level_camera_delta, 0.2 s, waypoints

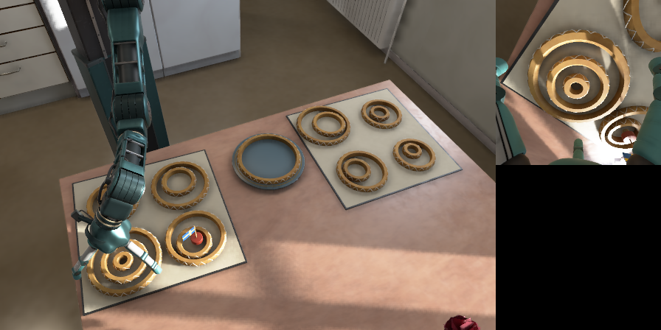R -315 905 445, 0 100 0, 82 0 57, 148, tips 0 -108 135, 95 55 137, -94 55 138. Base. Camera 948, 0 78 63, 100 0 0

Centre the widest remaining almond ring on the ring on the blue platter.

R500515500t500501500i500500500m500500500 B500500500
